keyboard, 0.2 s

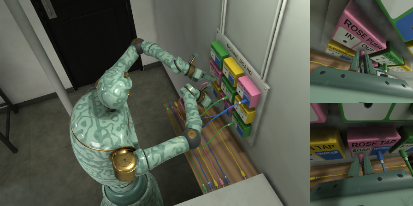R 213 1192 982, 77 63 8, 30 -25 -92, 14. L 186 1074 1061, 85 53 -4, 27 -50 -82, 15. Camera 1423, -9 76 65, 99 11 0

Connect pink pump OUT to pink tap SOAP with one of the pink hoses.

R> d3 w1 x7 L> d3 w1 x7
